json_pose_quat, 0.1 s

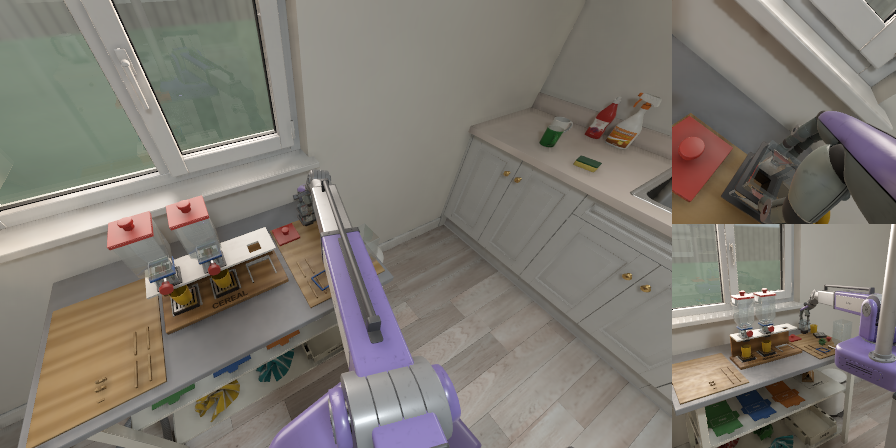R 785 -263 129, 0 0 -100, 99 -10 0, 52, tips 16 12 122, 24 80 123, 6 80 123, -8 28 67, -16 30 58. Base. Camera 23 123 874, 58 -41 -71, -58 -82 0
{"arm": {"position": [0.785, -0.263, 0.129], "rotation": [0.001, -0.742, -0.670, -0.001], "gripper": 0.052, "thumb": [0.016, 0.012, 0.122], "index": [0.024, 0.080, 0.123], "middle": [0.006, 0.080, 0.123], "ring": [-0.008, 0.028, 0.067], "little": [-0.016, 0.030, 0.058]}, "base": [0.000, 0.000, 0.000]}

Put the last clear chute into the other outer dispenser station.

{"arm": {"position": [0.785, -0.263, 0.150], "gripper": 0.038, "thumb": [0.017, 0.035, 0.118], "index": [0.023, 0.066, 0.122], "middle": [0.005, 0.067, 0.120], "ring": [-0.008, 0.028, 0.065], "little": [-0.016, 0.031, 0.058]}}
